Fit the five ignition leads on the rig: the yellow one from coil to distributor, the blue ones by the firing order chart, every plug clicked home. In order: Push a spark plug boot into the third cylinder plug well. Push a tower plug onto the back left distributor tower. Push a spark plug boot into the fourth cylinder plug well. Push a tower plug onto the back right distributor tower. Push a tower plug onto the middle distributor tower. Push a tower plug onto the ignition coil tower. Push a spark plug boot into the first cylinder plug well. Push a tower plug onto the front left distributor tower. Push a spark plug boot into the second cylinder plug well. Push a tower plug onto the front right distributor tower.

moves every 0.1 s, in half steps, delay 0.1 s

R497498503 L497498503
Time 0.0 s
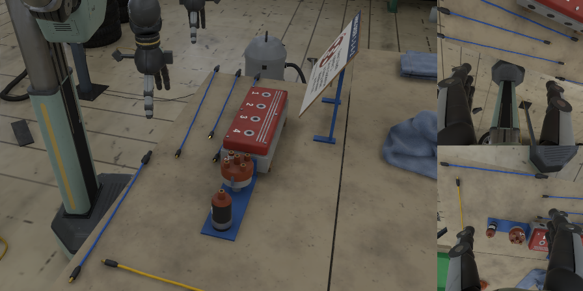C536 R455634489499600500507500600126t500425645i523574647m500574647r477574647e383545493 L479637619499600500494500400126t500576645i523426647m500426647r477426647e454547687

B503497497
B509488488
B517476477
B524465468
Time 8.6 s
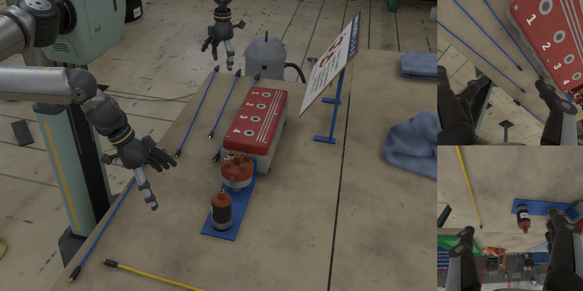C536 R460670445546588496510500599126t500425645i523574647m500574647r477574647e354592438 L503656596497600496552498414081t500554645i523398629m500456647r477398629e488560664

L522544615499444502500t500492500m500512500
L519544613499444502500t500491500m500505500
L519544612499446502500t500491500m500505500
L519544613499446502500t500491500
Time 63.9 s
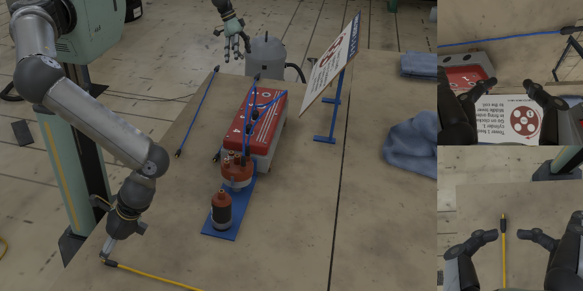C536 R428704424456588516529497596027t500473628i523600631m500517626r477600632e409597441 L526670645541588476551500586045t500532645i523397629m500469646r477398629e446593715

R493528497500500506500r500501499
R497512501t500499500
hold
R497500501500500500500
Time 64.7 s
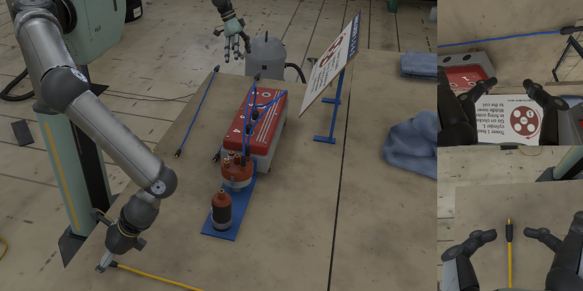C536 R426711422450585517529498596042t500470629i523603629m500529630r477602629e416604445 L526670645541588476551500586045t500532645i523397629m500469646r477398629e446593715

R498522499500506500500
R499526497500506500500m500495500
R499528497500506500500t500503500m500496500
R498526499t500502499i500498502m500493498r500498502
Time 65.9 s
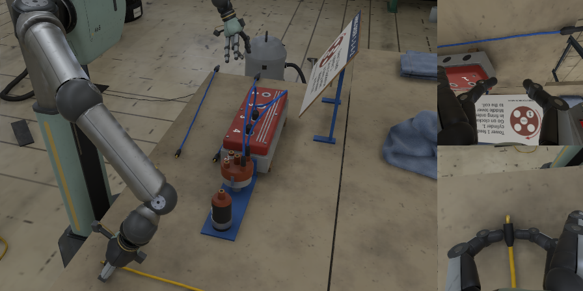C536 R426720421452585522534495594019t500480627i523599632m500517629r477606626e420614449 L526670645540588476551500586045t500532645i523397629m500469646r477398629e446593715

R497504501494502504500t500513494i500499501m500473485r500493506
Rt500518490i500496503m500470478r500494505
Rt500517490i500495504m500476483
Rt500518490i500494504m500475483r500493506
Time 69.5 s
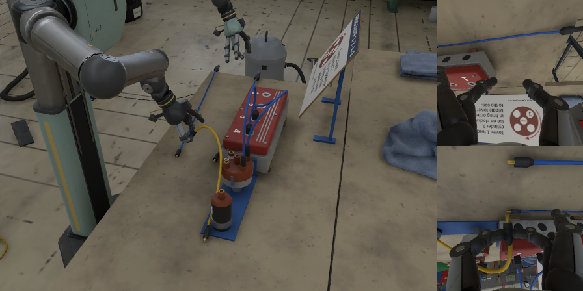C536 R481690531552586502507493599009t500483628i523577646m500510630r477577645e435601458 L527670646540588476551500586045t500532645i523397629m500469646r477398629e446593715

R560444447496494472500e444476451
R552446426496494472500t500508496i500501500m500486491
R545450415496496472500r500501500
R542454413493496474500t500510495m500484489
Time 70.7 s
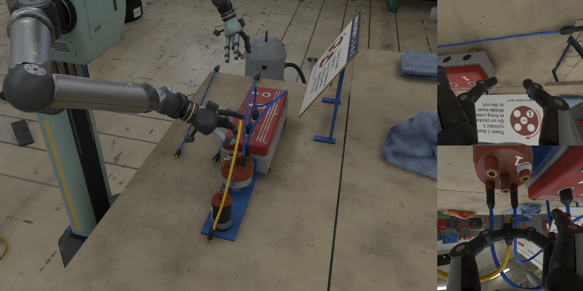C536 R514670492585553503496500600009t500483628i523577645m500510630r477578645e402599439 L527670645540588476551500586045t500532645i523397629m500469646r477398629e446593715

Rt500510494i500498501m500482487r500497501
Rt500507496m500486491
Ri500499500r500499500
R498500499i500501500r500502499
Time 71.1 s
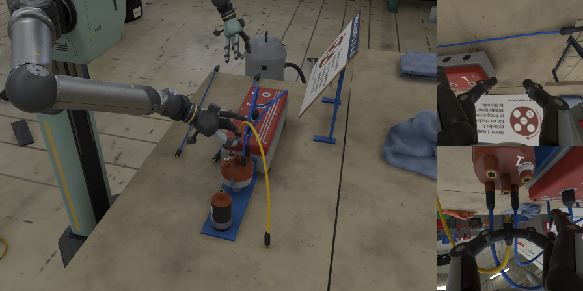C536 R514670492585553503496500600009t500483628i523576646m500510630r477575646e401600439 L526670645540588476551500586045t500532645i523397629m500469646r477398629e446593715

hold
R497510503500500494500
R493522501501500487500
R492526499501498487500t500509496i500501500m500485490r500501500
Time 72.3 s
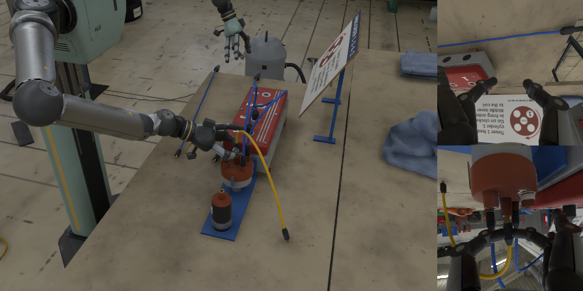C536 R513680493590543504495499600009t500483628i523578645m500510630r477578645e402609440 L526670645540588476551500586045t500532645i523397629m500469646r477398629e446593715

Rt500511494m500482487
Rt500513493m500479485
Rt500514491m500477482
R496506498t500517489m500474478
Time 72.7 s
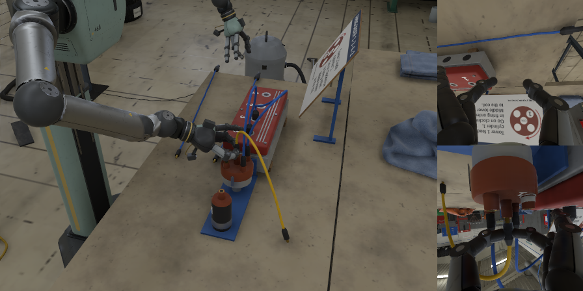C536 R513680493590542504495500600009t500483628i523578645m500510630r477578645e402610440 L526670646541588476551500586045t500532645i523397629m500469646r477398629e446593715

R496510498t500518489m500473477
R496516498
R496522498
R496528498
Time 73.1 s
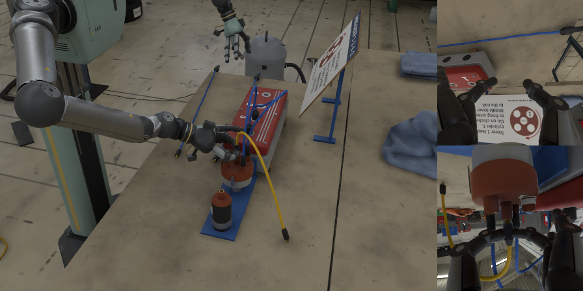C536 R513681493591542504495499600009t500483628i523578645m500510630r477578645e402610441 L526670646540588476551500586045t500532645i523397629m500469646r477398629e446593715

R494532500
R496528498
R494528500
Rt500518489m500473479
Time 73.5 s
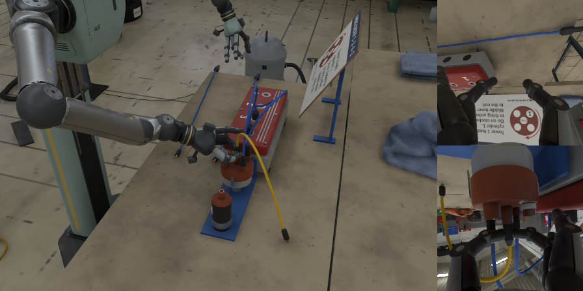C536 R513683493591541504496499600009t500483628i523578645m500510629r477578645e403612441 L526670646541588476551500586045t500532645i523397629m500469646r477398629e446593715

hold
hold
R494518500
R496510500e504496500
R497502501e504494500
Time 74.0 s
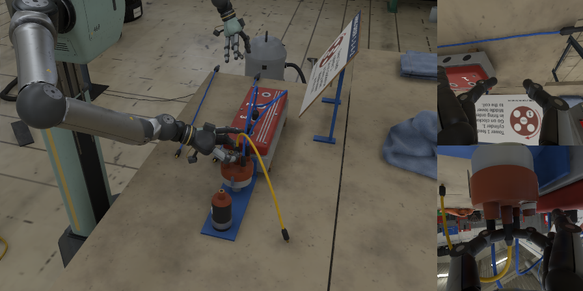C536 R513683493591542504496500600009t500483628i523578645m500510629r477578645e403611441 L526670646541588476551500586045t500532645i523397629m500469646r477398629e446593715

R497496501e504492500
R497494501e502498501
Rt500517489m500474480
R497494501501500498500t500513492i500498500m500479485r500497501
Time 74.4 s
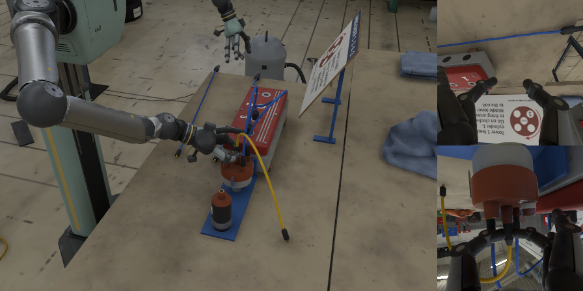C536 R513682493590543504495500600009t500483628i523578645m500510630r477578645e403610441 L527670645540588476551500586045t500532645i523397629m500469646r477398629e446593715

Rt500512493i500499500m500481487
Rt500510494m500484490r500499500
R500498500t500503498i500501500m500494497r500501500
R500500500t500499500i500501500m500499500r500502499
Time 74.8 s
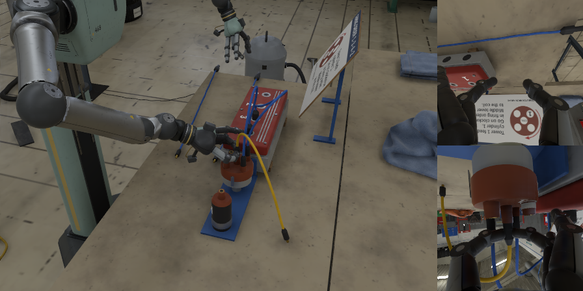C536 R513682493590543505495499600009t500483628i523577646m500510630r477575646e403610441 L527670645540588476551500586045t500532645i523397629m500469646r477398629e446593715

Ri500501500m500501500
R496500500t500499500
R481492499t500499500m500501500
R467482497t500497500m500503500
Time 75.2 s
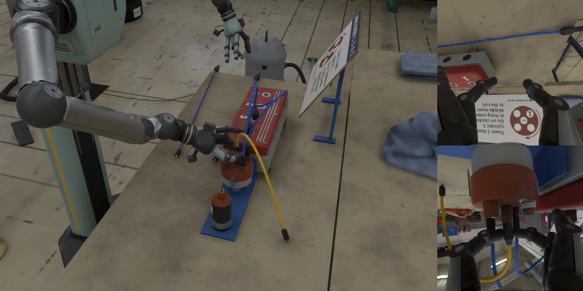C536 R513682493590542505495499600012t500481629i523578645m500511630r477577645e403611441 L526670645541588476551500586045t500532645i523397629m500469646r477398629e446593715

R460478492t500494500i500508496m500508500r500509496
R461480491t500492500i500514492m500511500r500516491
R477488493t500490501i500517489m500513500
R493496497t500491500i500516489m500511500r500513491
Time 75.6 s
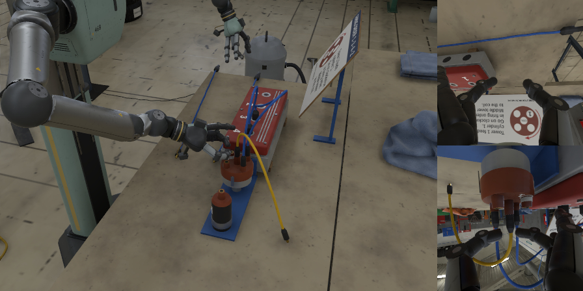C536 R505678492590543504495499600026t500476628i523587641m500519630r477587640e395608438 L526670645541588476551500586045t500532645i523397629m500469646r477398629e446593715

Rt500494500i500512491r500510493
Rt500497500m500504500r500508494
Rt500499501i500503497r500506496
Rt500495507i500502498m500506506r500504497
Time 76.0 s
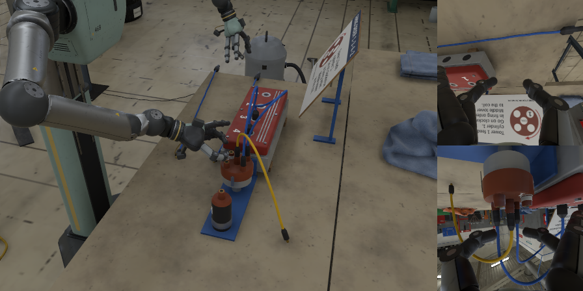C536 R505678491590543504495499600041t500469628i523601631m500528631r477599632e395608438 L527670645540588476551500586045t500532645i523397629m500469646r477398629e446593715

Rt500484515m500520514
Rt500468517i500504496m500535516r500501499
Rt500462511m500538510
Rt500472504
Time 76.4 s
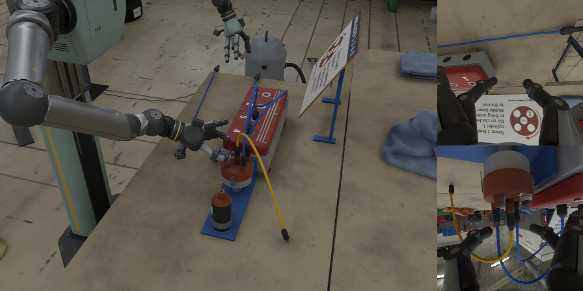C536 R505678491590543504495499600075t500455642i523600632m500548644r477602629e395608438 L526670645541588476551500586045t500532645i523397629m500469646r477398629e446593715

Rt500482498m500512499
hold
hold
R485492490t500501500i500502498m500499500
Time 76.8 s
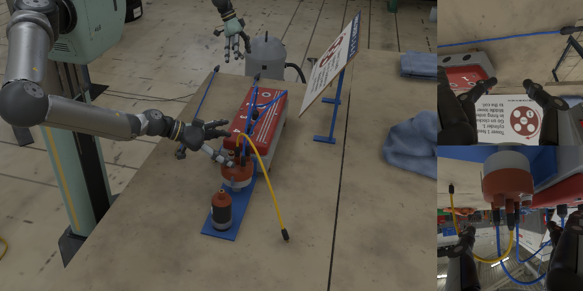C536 R505678491590543504495499600126t500426645i523600631m500573647r477603629e395608438 L526670645540588476551500586045t500532645i523397629m500469646r477398629e446593715

R471484475499498502500t500505500m500495500
R462476456498496504500t500509500m500492500
R459472442498496504500t500511500i500503497m500490500
R466476430498496504500t500510500m500489500
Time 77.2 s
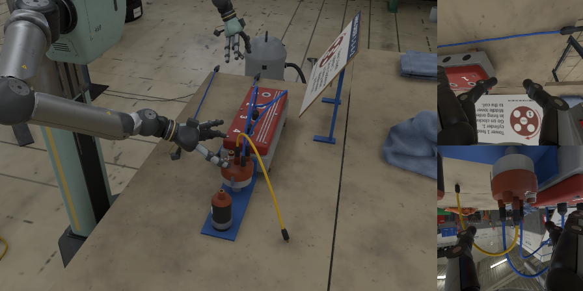C536 R500675487590544505494500600121t500430645i523599632m500569647r477603629e386605436 L527670645540588476551500586045t500532645i523397629m500469646r477398629e446593715

R480480423498494504500t500508500m500489500
R497484421498494506500t500506500m500489500
R509490419498496506500t500506500m500489500
R519494421498496504500t500506500m500489500e501484498
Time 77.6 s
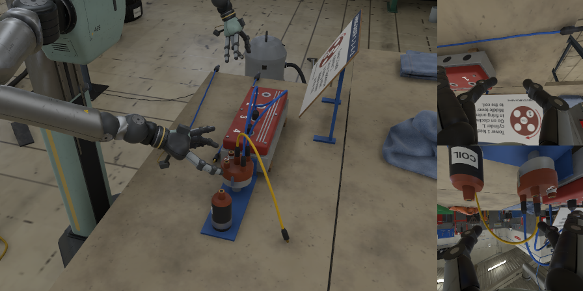C536 R496671468588547508490501599095t500441646i523599632m500554647r477603629e371599435 L526670645541588476551500586045t500532645i523397629m500469646r477398629e446593715

R525496422498496504500t500507499m500489500
R533496425498496506500t500508499m500489500
R534502427498496506500t500508500m500488500
R538502429498496506500t500508500m500488500
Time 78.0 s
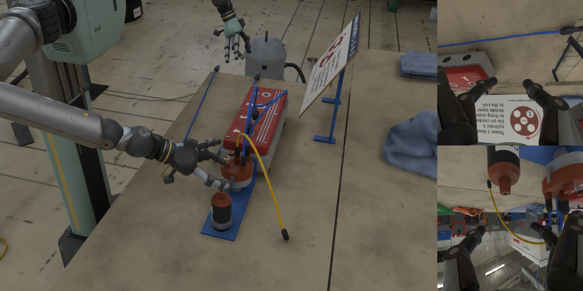C536 R501671453586550510487502599077t500447645i523599632m500543647r477603629e373597435 L526670645540588476551500586045t500532645i523397629m500469646r477398629e446593715

R539504430498496506500t500509500m500490500
R543506431498496504500t500509500m500495500
R544512434498496504500t500509500m500496500
R546518439498496506500t500509500
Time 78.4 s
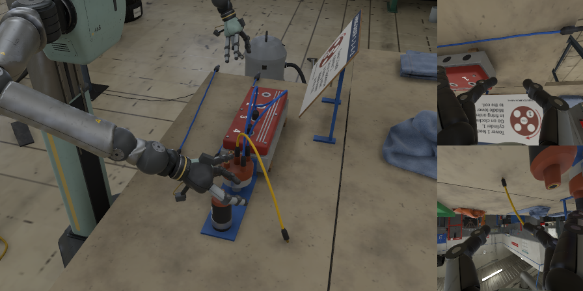C536 R511672438584553513484502599057t500456645i523599632m500531647r477603629e383597435 L526670645541588476551500586045t500532645i523397629m500469646r477398629e446593715

R548528446498496506500t500510500
R547542463498496504500t500504499i500503497m500493498r500499501
R544554481498496504500t500514497i500501499m500477493r500495504
R537562504496496505500t500502500i500504497m500501500r500500499
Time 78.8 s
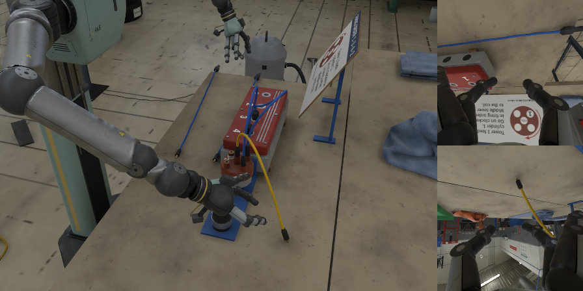C536 R521679426581556515480502598045t500465645i523599633m500528647r477603629e398601438 L526670645541588476551500586045t500532645i523397629m500469646r477398629e446593715

R530568521496496505500t500503500m500502501r500501499
R526568532498496504500t500499501m500513503e561538531
R522566535498496504500e554538533
R519564538497496503500
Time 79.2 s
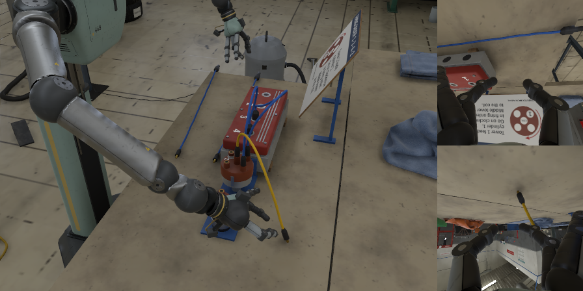C536 R530695430578560518476503597038t500470645i523602630m500526646r477603629e414611445 L526670645541588476551500586045t500532645i523397629m500469646r477398629e446593715

R514558536498498504500
R510542528
R505524519
hold
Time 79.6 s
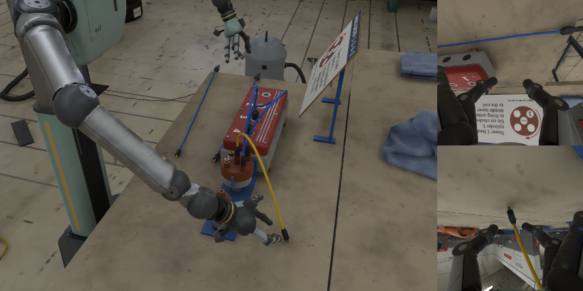C536 R533706436577562519474503596041t500470645i523602629m500529646r477603629e419617449 L527670645540588476551500586045t500532645i523397629m500469646r477398629e446593715

R497500501498500499500
hold
hold
R504502502t500502500m500499500
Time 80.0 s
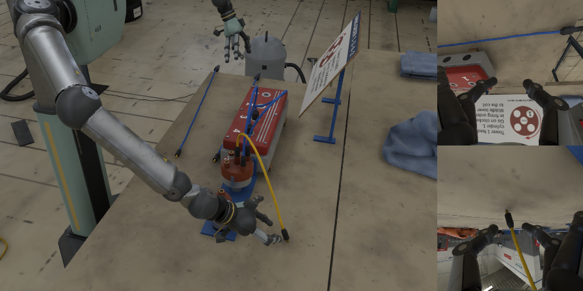C536 R533707438577562518474504596041t500470645i523602629m500529646r477603629e419618450 L526670645541588476551500586045t500532645i523397629m500469646r477398629e446593715

R512508503t500505500m500495500
R518512503
R520512504t500505500m500495500
R522512505499500497500t500505500m500495500
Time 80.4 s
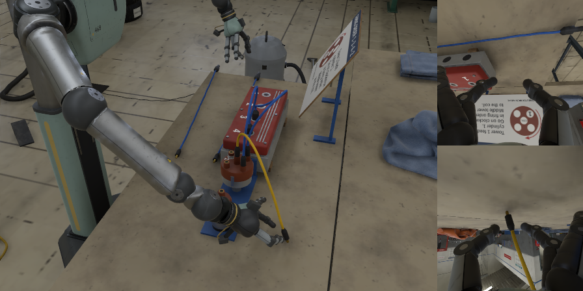C536 R536709438577562518474504596035t500473645i523602629m500525646r477603629e422620453 L526670645541588476551500586045t500532645i523397629m500469646r477398629e446593715

R519512506t500505500m500495500
R515510506t500505500m500495500
R509504504500500500500t500505500m500495500
Rt500505500m500495500
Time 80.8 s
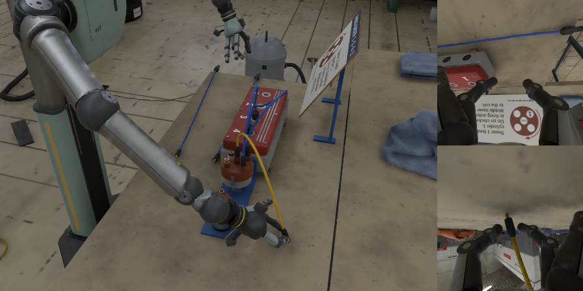C536 R541712439577561518474504596024t500478645i523602629m500520646r477603629e427625459 L527670645540588476551500586045t500532645i523397629m500469646r477398629e446593715

R498498499t500505500m500495500
Rt500505500m500495500
Rt500505500m500495500
Rt500501500m500499500
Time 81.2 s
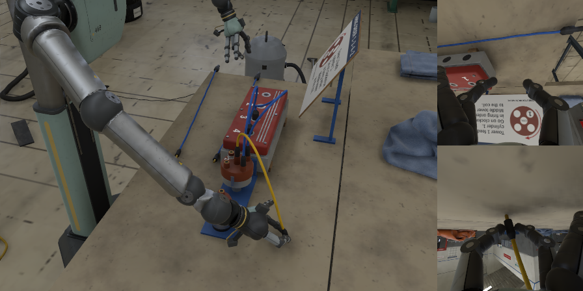C536 R541713439577561518474504596014t500483645i523602629m500515647r477603629e428626460 L526670645541588476551500586045t500532645i523397629m500469646r477398629e445593715

Rt500511495i500498502m500482492r500497502
Rt500523488i500495504m500465479r500494505
Rt500531481i500494505m500456467r500494505
Ri500494505m500458468r500494505
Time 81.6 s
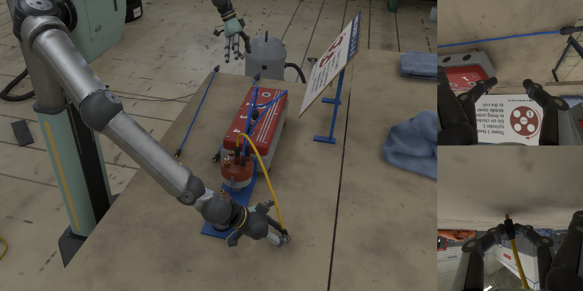C536 R541713439577561518474504596008t500485644i523599632m500512646r477599632e428626460 L526670645540588476551500586045t500532645i523397629m500469646r477398629e446593715

Rt500531482i500494505m500457469r500494505
Ri500494505r500493505
Rt500530482i500493505r500493504
R497496501r500493504
